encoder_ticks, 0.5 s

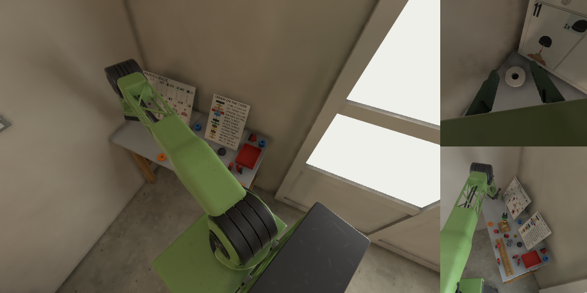R joints 7 82 70 -145 22 -22, 1164 -184 37, 68 -30 -67, -40 -92 0, 61. Torso joints 873. Base. Camera -7 143 1066, 43 -42 -80, -70 -71 0
2125,2980,2845,399,2301,1802,61,873,0,0,2048

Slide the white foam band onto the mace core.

2127,3005,2818,378,2297,1819,51,873,0,0,2048
